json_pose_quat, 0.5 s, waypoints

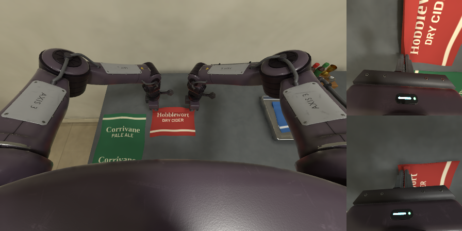R 536 -107 29, 0 1 -100, -100 1 0, 2. L 538 101 31, 0 0 -100, -100 0 0, 2. Base. Head 0 62. Camera 122 0 732, 47 0 -89, 0 -100 0
{"right": {"position": [0.536, -0.107, 0.029], "rotation": [0.001, -0.705, 0.710, 0.003], "gripper": 0.002}, "left": {"position": [0.538, 0.101, 0.031], "rotation": [0.001, -0.707, 0.707, 0.000], "gripper": 0.002}, "base": [0.000, 0.000, 0.000], "head": [0.002, 1.082]}

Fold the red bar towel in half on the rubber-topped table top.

{"right": {"position": [0.563, -0.106, 0.027], "rotation": [0.001, -0.708, 0.706, 0.004], "gripper": 0.001}, "left": {"position": [0.564, 0.101, 0.029], "rotation": [-0.002, -0.704, 0.710, -0.002], "gripper": 0.000}, "head": [0.004, 1.081]}
